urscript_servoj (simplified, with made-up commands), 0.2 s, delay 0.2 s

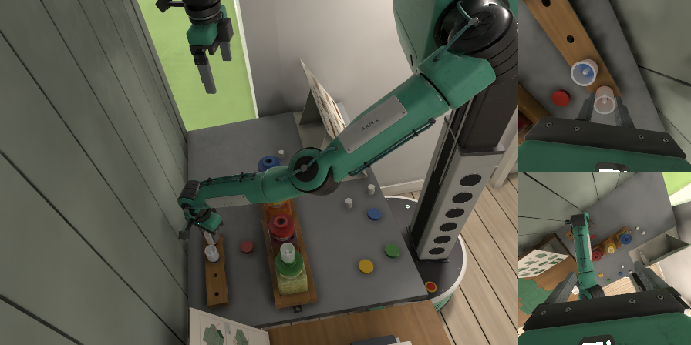R joints 120 -13 -110 57 129 -86 75, 594 187 613, 0 0 -100, -20 -98 0, 110. L joints 54 14 -63 31 58 -68 -107, 732 266 66, 1 0 -100, 86 -52 0, 35. Torso joints 889. Base. Camera 430 874 1062, 11 -65 -75, -99 -2 -13
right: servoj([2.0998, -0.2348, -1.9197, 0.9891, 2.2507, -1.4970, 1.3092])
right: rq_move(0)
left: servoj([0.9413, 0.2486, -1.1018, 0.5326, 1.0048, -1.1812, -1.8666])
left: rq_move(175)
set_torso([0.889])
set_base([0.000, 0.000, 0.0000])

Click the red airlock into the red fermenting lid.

right: servoj([2.1004, -0.2357, -1.9195, 0.9892, 2.2508, -1.4971, 1.3100])
left: servoj([0.9332, 0.3162, -1.0997, 0.6859, 0.9953, -1.2462, -1.7977])
left: rq_move(197)
set_base([0.000, 0.000, -0.0002])
